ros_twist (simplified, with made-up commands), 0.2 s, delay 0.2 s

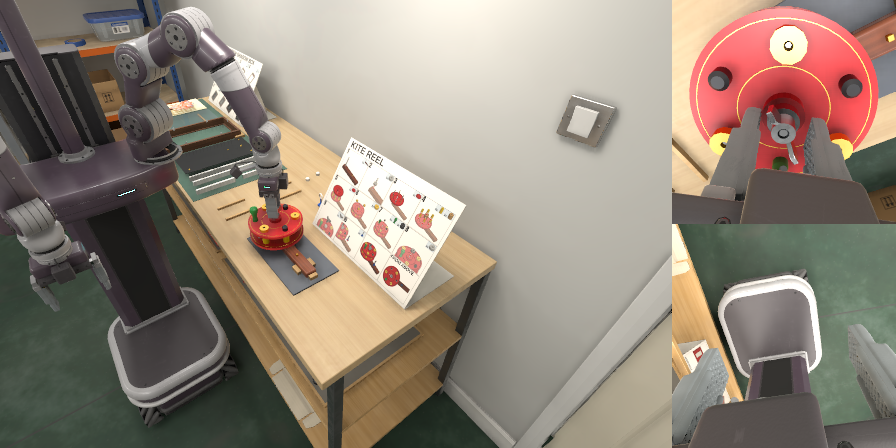R 334 -104 100, 0 0 -100, 0 -100 0, 94. L 344 396 121, 0 0 -100, 78 -62 0, 36. Base. Camera 1119 36 755, -62 46 -64, 60 80 0

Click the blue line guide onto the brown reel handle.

right_twist: {linear: {x: 0.000, y: 0.000, z: 0.000}, angular: {x: 0.00, y: 0.00, z: 0.00}}
right_gripper: {position: 0.094}
left_twist: {linear: {x: -0.038, y: 0.115, z: 0.129}, angular: {x: 0.01, y: -0.01, z: -0.53}}
left_gripper: {position: 0.036}
cmd_vel: {linear: {x: 0.000, y: 0.000}, angular: {z: 0.00}}
